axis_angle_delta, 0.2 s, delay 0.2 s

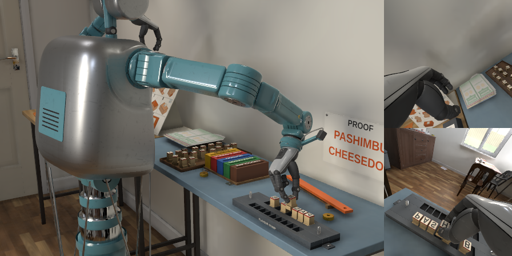R 278 -589 70, 1 -35 -94, -98 17 -8, 5, tips 16 32 124, 16 59 125, 7 45 62. L 412 250 429, 0 0 -100, -100 0 0, 39, tips 15 -19 124, 24 -74 125, 6 -74 125. Base. Camera -729 -1403 589, 61 75 -24, 77 -64 -3

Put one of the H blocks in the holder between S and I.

right position: -0.1 0.0 -1.6; rotation: -0.10 -0.82 -0.57 0.8; gripper: 0.0; thumb: 0.2 1.8 -0.6; index: 0.3 -1.7 -0.6; middle: 0.0 0.0 0.0
left position: 0.0 0.0 0.0; gripper: 3.9; thumb: 0.0 0.0 0.0; index: 0.0 0.1 0.0; middle: 0.0 0.0 0.0
